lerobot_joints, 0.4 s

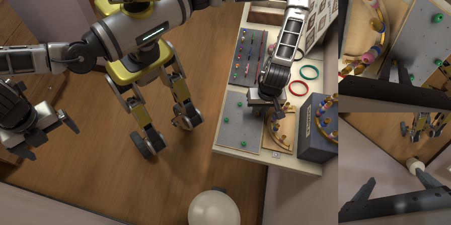R joints 36 116 -8 120 -56 104 -155, 252 -392 272, 0 0 -100, 0 100 0, 110. L joints 105 45 -119 106 -84 70 19, 430 203 29, -1 0 -100, -61 -79 0, 20. Torso joints 354. Base. Camera 627 -238 812, -43 20 -88, 56 82 -9
{"right_j1.pos": 35.6, "right_j2.pos": 115.5, "right_j3.pos": -7.7, "right_j4.pos": 120.2, "right_j5.pos": -56.0, "right_j6.pos": 103.7, "right_j7.pos": -155.5, "right_grip.pos": 100, "left_j1.pos": 105.1, "left_j2.pos": 45.0, "left_j3.pos": -119.1, "left_j4.pos": 105.9, "left_j5.pos": -84.1, "left_j6.pos": 69.8, "left_j7.pos": 19.5, "left_grip.pos": 18, "t1.pos": 353.6, "forward.pos": 0.0, "left.pos": 0.0, "turn_left.pos": 0.0}

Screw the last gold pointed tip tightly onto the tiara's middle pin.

{"right_j1.pos": 35.6, "right_j2.pos": 115.5, "right_j3.pos": -7.7, "right_j4.pos": 120.2, "right_j5.pos": -56.0, "right_j6.pos": 103.7, "right_j7.pos": -155.5, "right_grip.pos": 100, "left_j1.pos": 104.4, "left_j2.pos": 45.0, "left_j3.pos": -119.3, "left_j4.pos": 106.1, "left_j5.pos": -85.0, "left_j6.pos": 69.0, "left_j7.pos": 20.2, "left_grip.pos": 18, "t1.pos": 353.6, "forward.pos": -0.3, "left.pos": 0.0, "turn_left.pos": 0.0}
